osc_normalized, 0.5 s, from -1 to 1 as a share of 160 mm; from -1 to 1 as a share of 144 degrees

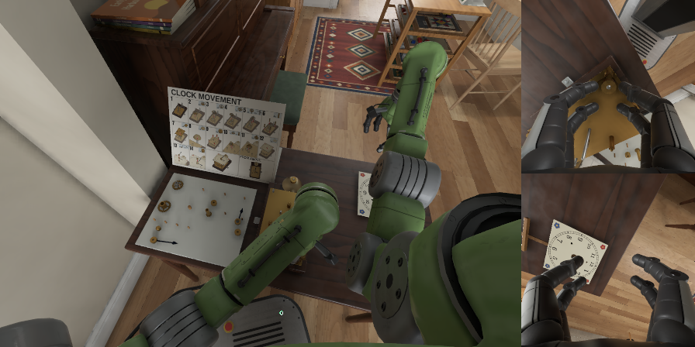R 521 -500 204, 0 0 -100, 100 0 0, 69, tips 18 -43 146, 18 43 147, -18 43 147, -18 -43 147. L 261 -156 114, 0 0 -100, -46 89 0, 28, tips 18 22 146, 18 -22 146, -18 -22 147, -18 21 146. Base. Camera 103 -18 745, 55 -12 -82, -21 -98 0

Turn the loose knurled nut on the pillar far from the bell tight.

[0.000, 0.000, 0.000, 0.000, 0.000, 0.000, -0.10, 0.000, 0.000, 0.000, 0.000, 0.000, 0.000, 0.000, 0.000, 0.000, 0.000, 0.000, 0.000, -0.105, 0.048, -0.001, 0.000, -0.001, 0.436, 0.56, 0.000, 0.000, 0.000, 0.000, 0.000, 0.000, 0.000, 0.000, 0.000, 0.000, 0.000, 0.000, 0.000, 0.000, 0.000]
